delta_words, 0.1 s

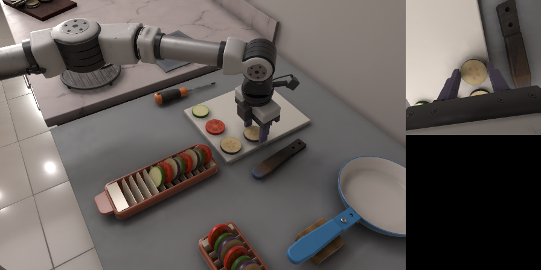R 152 557 528, 14 99 8, 52 0 -85, 51. Base. Camera 593, 2 74 67, 100 -3 0

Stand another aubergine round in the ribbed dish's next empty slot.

R left 15 up 27 near 4 tipaway 2 tipright 3 close 2 B500500500
